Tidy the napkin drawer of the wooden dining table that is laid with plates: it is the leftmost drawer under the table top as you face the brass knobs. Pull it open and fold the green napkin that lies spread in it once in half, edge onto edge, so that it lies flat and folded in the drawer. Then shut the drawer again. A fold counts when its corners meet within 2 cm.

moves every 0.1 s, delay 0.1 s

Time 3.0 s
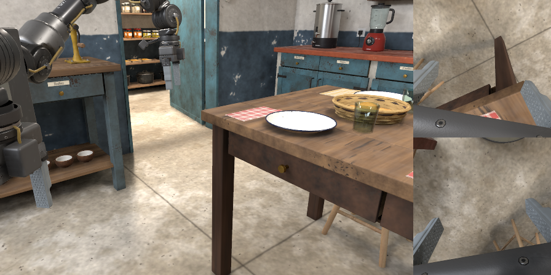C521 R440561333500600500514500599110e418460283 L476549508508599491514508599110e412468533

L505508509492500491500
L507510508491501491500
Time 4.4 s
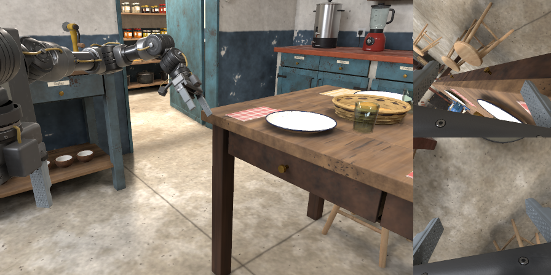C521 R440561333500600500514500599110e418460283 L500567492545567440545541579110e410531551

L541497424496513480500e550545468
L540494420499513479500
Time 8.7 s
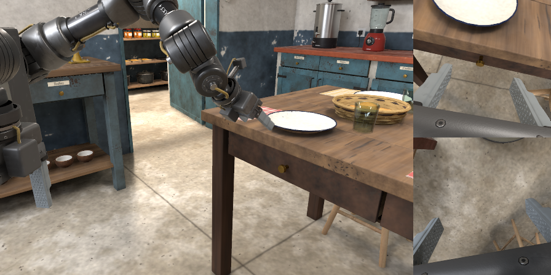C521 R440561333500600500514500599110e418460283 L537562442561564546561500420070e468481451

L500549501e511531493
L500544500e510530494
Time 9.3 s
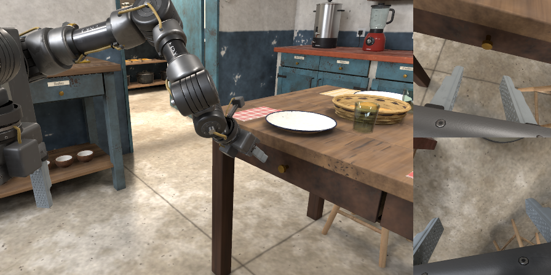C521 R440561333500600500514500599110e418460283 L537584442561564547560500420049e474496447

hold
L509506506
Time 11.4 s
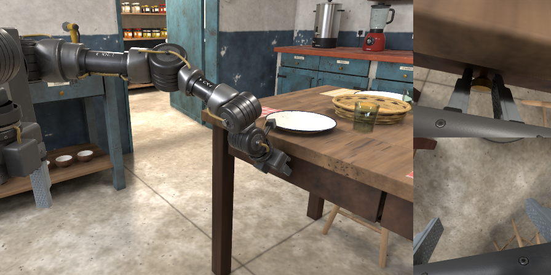C521 R440561333500600500514500599110e418460283 L561603458561565546560501420026e478526460

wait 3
L495500495
L484500487
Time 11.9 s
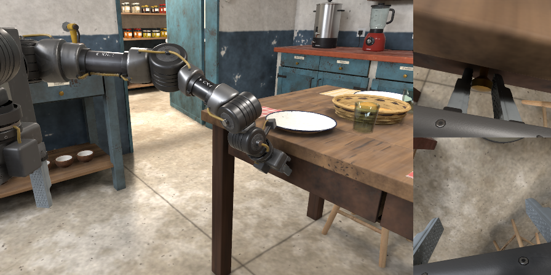C521 R440561333500600500514500599110e418460283 L561603458561565546560501420026e478526459

L472500477
L463500470
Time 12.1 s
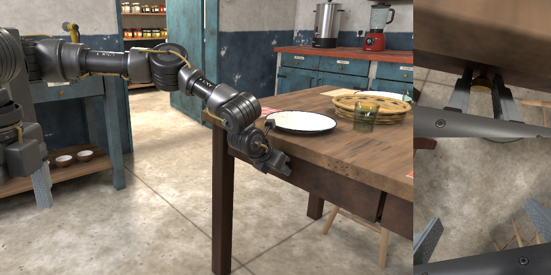C521 R440562333500600500514500599110e418460283 L560603457561564546560500420026e478526460

L460500468
L459500468
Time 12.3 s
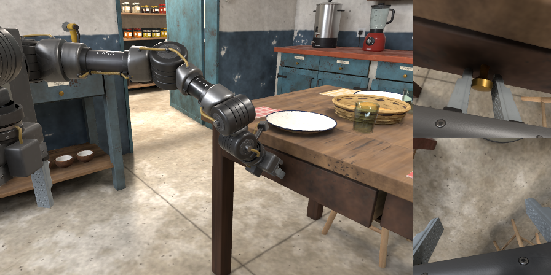C521 R440562333500600500514500599110e418460283 L554603452561564546560500420026e478525460

L459500468
L459500467
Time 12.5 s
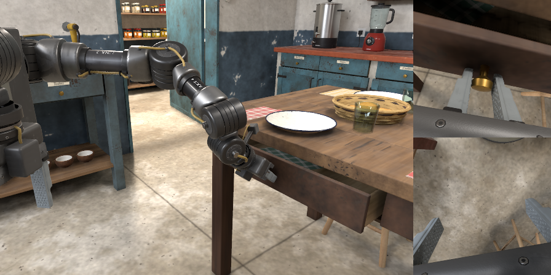C521 R440562333500600500514500599110e418460283 L546603447561564546560500420026e478524458

L458500466
L458500466
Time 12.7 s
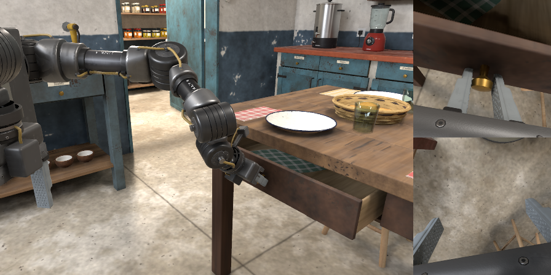C521 R440562333500600500514500599110e418460283 L539603441561564546560500420026e478525455

L458500466
L458500466
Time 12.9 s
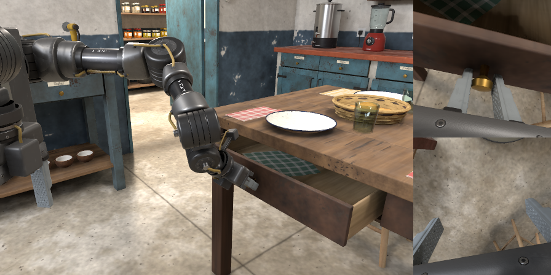C521 R440561333500600500514500599110e418460284 L531603436561564546560500420026e477520448

L458500467
L458500466
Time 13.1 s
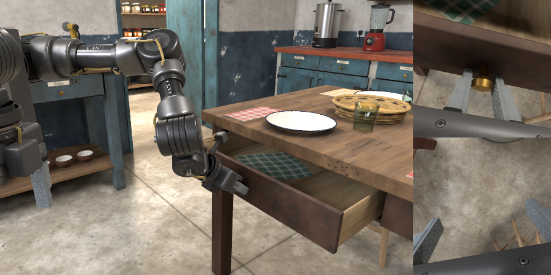C521 R440562333500600500514500599110e418460284 L526603432561564546560500420026e476516440

L460500468
L463500471
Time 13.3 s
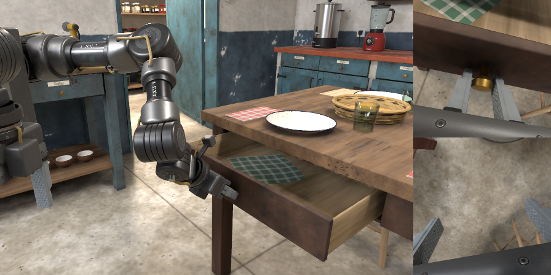C521 R440562333500600500514500599110e418460283 L517603425561564546560500420026e473513431

L469500476
L476500480
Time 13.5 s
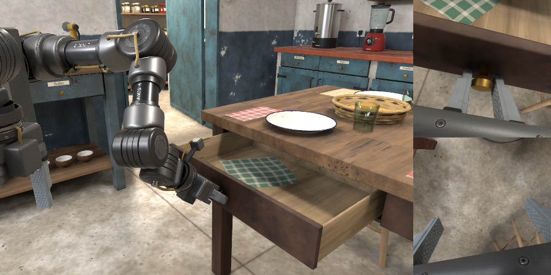C521 R440562333500600500514500599110e418460283 L510603420561564546560500420026e470512424

L484500486
L491500492
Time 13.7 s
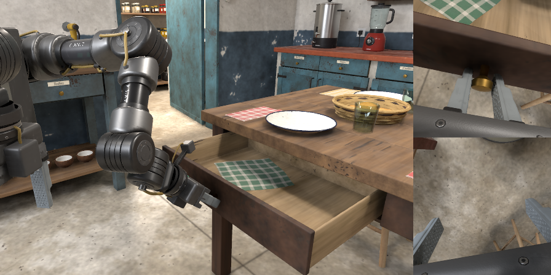C521 R440562333500600500514500599110e418460283 L505603416561564546560500420026e468511419

hold
hold
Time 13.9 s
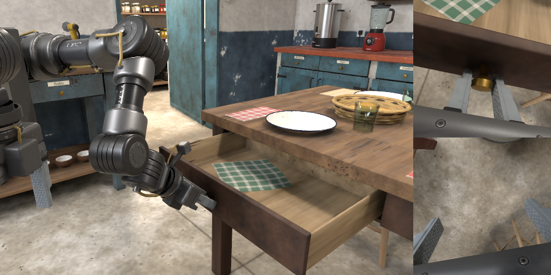C521 R440561333500600500514500599110e418460283 L504603415561564546560500420026e467510417

L496500496499501501540e497497495
L495499495499501501540
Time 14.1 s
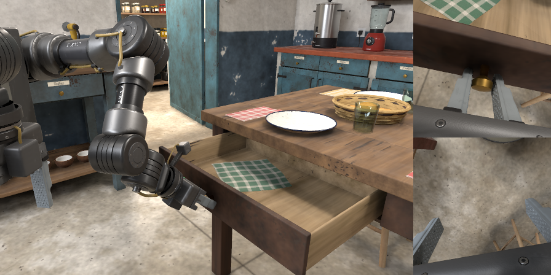C521 R440562333500600500514500599110e418460283 L504603415561564546560500420026e467510417

L489493490499501501540
L485483487499501501540e491480490
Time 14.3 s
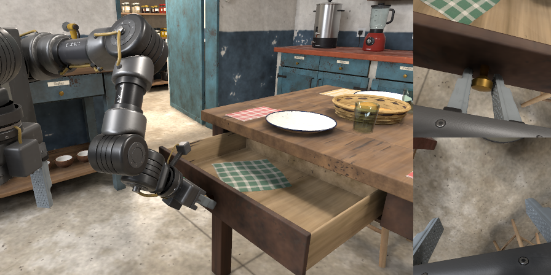C521 R440562333500600500514500599110e418460283 L504603415561564546560500420026e466510416

L490468491498500503540e487459493
L495455496497500505540e489444508
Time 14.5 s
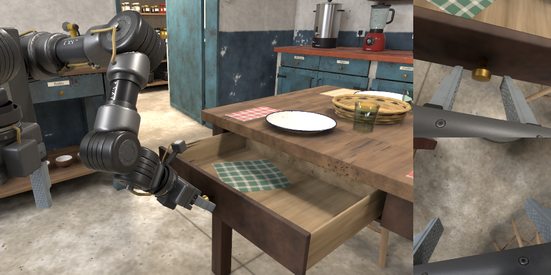C521 R440562333500600500514500599110e418460283 L501600412561565545559500419058e465507415

L500448503495500507537e494442526
L503449510495500507500e497446537
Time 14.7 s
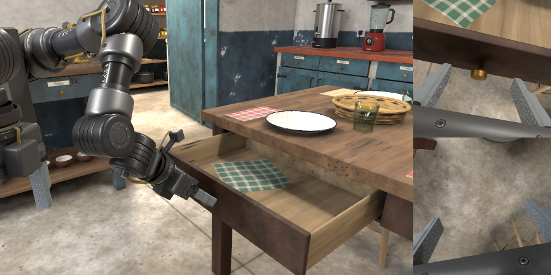C521 R440562333500600500514500599110e418460283 L500592411559567544559500419087e462496415

L507459525495500506500e499453544
L510471538496500505500e502464550
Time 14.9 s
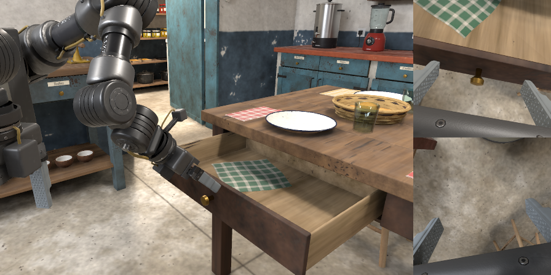C521 R440562333500600500514500599110e418460283 L500584412557571542559500419108e462486422

L512487549497499504500e507479554
L513497553498499503500e509490554
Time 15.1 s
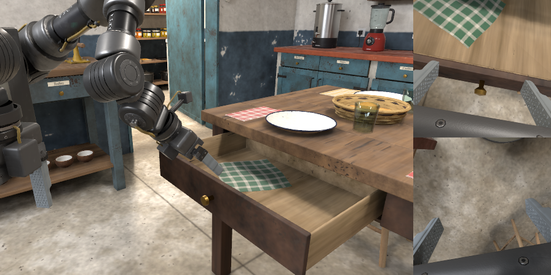C521 R440561333500600500514500599110e418460283 L502576419554575539559500419110e462478431

L513503554499500502500e509496553
L513504554499500502500e507498554
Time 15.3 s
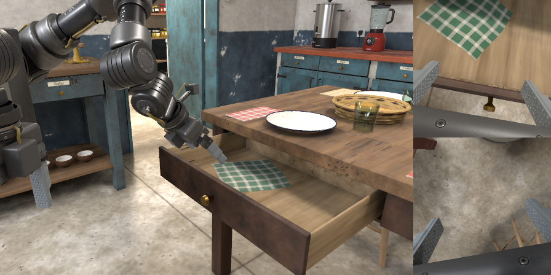C521 R440562333500600500514500599110e418460283 L504575429552577538560500420110e464476441

L512504554499500502500e505500555
L512503553499500502500e504505559
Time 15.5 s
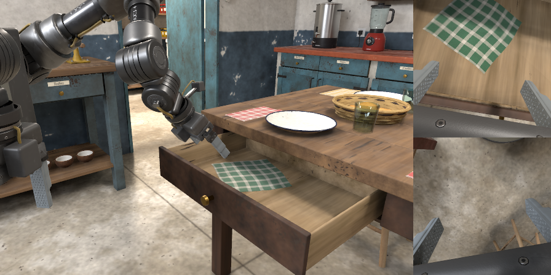C521 R440562333500600500514500599110e418460283 L507575440551578537559500419110e465475452

L510503543e504511554
L508503532499500501500e501510541
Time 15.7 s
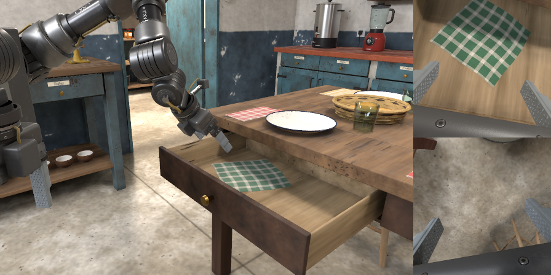C521 R440561333500600500514500599110e418460283 L509576450550579537559500419110e466476463

L504501518
hold
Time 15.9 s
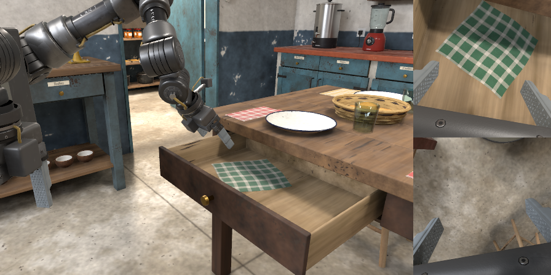C521 R440561333500600500514500599110e418460283 L511577457549579536559500419110e467478472

L500499500
hold
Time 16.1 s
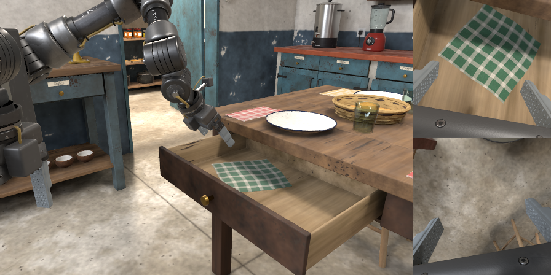C521 R440561333500600500514500599110e418460283 L511577459549579536559500419110e466478474

hold
hold
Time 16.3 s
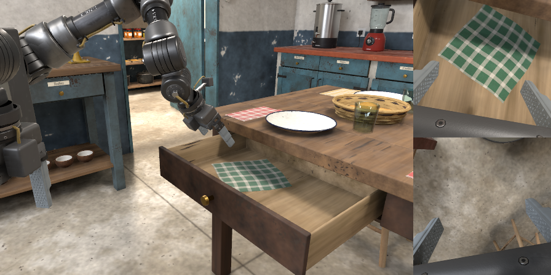C521 R440561333500600500514500599110e418460283 L511577459549579536559500419110e466478474

L504506502499503502470
L510513504498507505500e503516524
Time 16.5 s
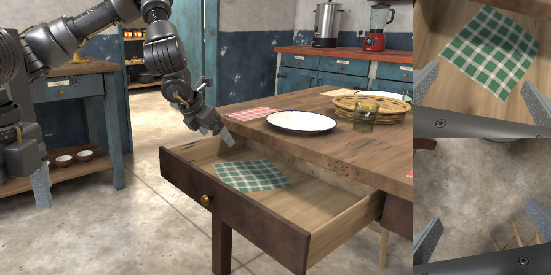C521 R440561333500600500514500599110e418460283 L511577459549579536559500419110e466478474

L516522507496511508500e505530539
L519527509495514510500e504539548
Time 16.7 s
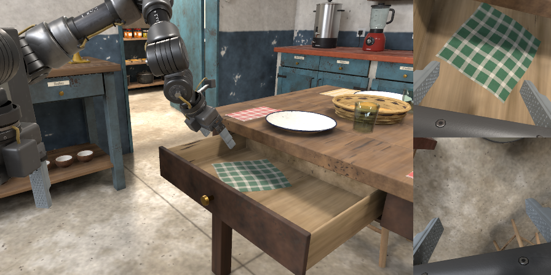C521 R440562333500600500514500599110e418460283 L513579459548581533556501417100e467481478

L520529510495515511500e501543549
L520529510495516511500e499543542
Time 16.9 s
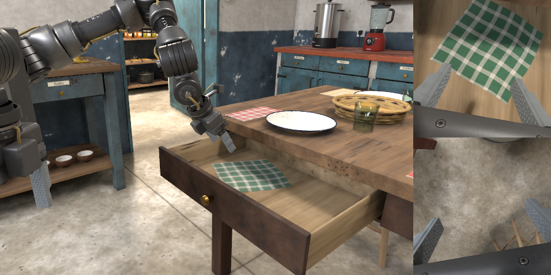C521 R440561333500600500514500599110e418460283 L516584461545585527549502413080e468488486

L520529509495516510500e498539532
L520530509495516510500
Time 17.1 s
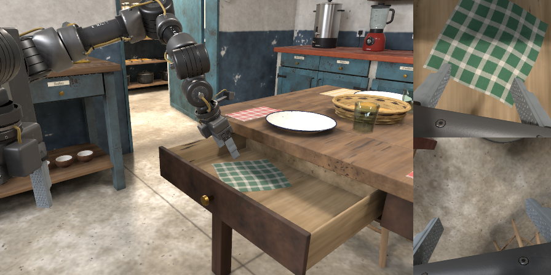C521 R440561333500600500514500599110e418460283 L519588462542588521542502409080e468496495

L517532508495514509500
L514532506496511507500e502529507
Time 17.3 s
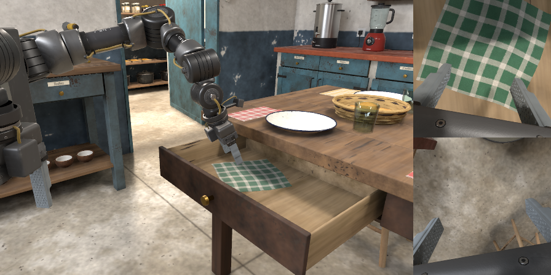C521 R440561333500600500514500599110e418460283 L523594464537592514532502405080e468503499

L507529503498506504500e503527503
L503524502e502523502
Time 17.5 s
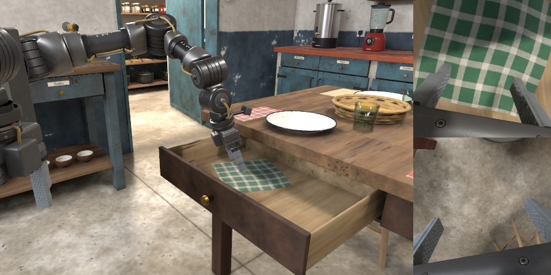C521 R440561333500600500514500599110e418460283 L527602466532595507521500402080e468508500

L500516500e502512499
L500510500500500500500
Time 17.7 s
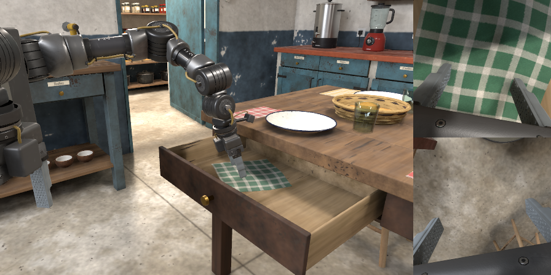C521 R440561333500600500514500599110e418460283 L528607466530595506519500402080e469513500

L499505500
L500502500
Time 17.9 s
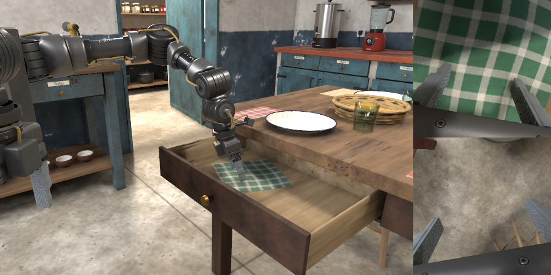C521 R440561333500600500514500599110e418460283 L528609466530595506519500402080e469514500

hold
hold
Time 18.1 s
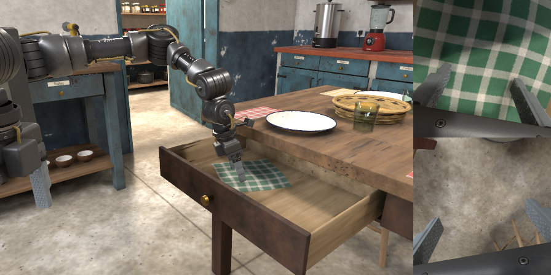C521 R440561333500600500514500599110e418460283 L528610466530595506519500402080e469514500

L495502495500497500500
L490503490500493500500
L485503484500489500500
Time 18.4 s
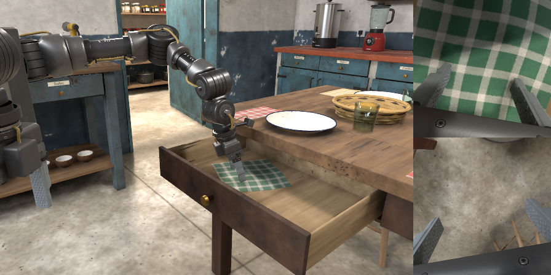C521 R440561333500600500514500599110e418460283 L528610466530595506520500402079e469514500

L483503482500487500500
L482503481500486500500
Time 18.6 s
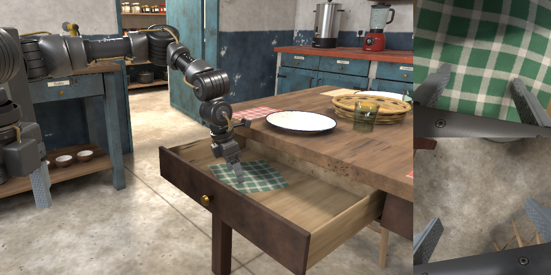C521 R440561333500600500514500599110e418460283 L525610463530595509527500404080e470514498

L482503481499486501500
L484503483499488501500
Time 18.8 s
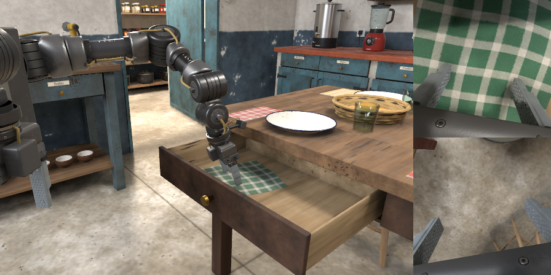C521 R440561333500600500514500599110e418460283 L522610460530595511536500407080e471515496

L488503487500490501500
L493503492500494500500
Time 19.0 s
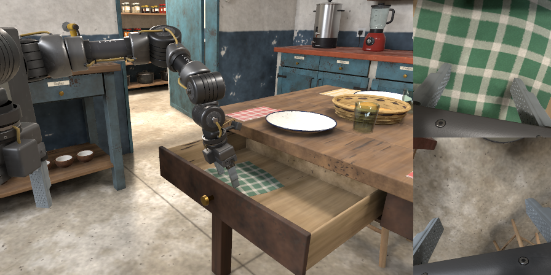C521 R440561333500600500514500599110e418460283 L519610456528595514543500410080e472515493

hold
hold
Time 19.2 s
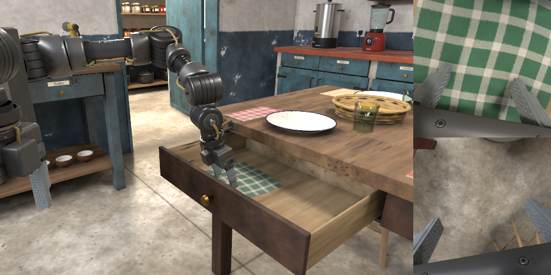C521 R440561333500600500514500599110e418460283 L517610455528595515548500412079e473515491

L499503500
hold
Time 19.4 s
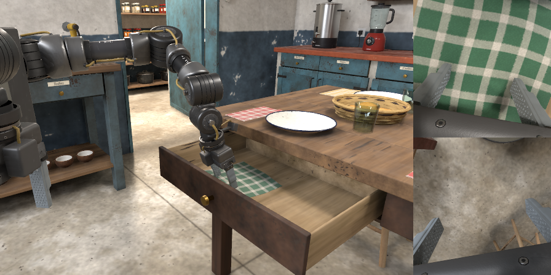C521 R440561333500600500514500599110e418460283 L517610455528595515548500412079e473515491

L500497499499500501490
L501485498499500501490
L513480491500500500490
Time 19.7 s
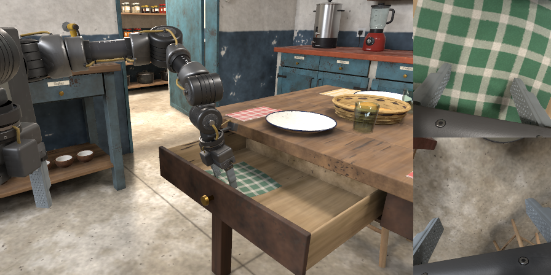C521 R440562333500600500514500599110e418460283 L517609454527595515548500412079e473515491

L529485480500500500460
L542495470
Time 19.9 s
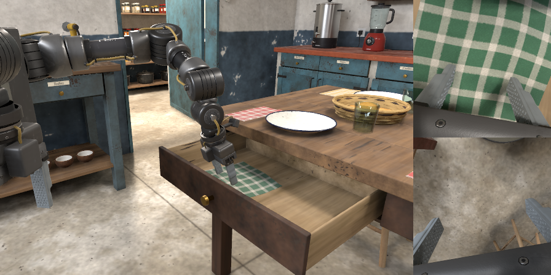C521 R440561333500600500514500599110e418460283 L519605454527595515548500412069e473513490

L547502467500501501500
L538507473500501500500
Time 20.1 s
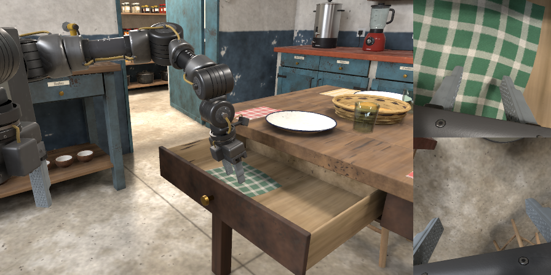C521 R440561333500600500514500599110e418460283 L526604448527595515548500412043e475513482

L522513485
L508516495
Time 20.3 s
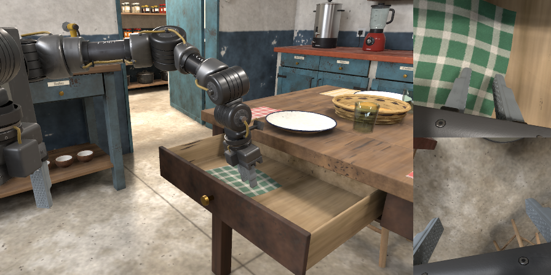C521 R440562333500600500514500599110e418460283 L535605442526595514547501412029e477515472

L502515500
L501509500e500501499
